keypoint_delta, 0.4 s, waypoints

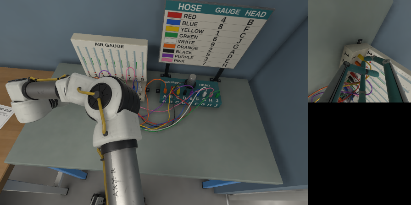R -308 631 484, 26 55 79, 17 -83 53, 51, tips 0 53 154, 8 19 201, -7 19 202. Base. Camera 692, 5 84 54, 100 -6 0

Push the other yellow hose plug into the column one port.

R503486511503487506496523486t500500500i489485496m511484495 B500500500
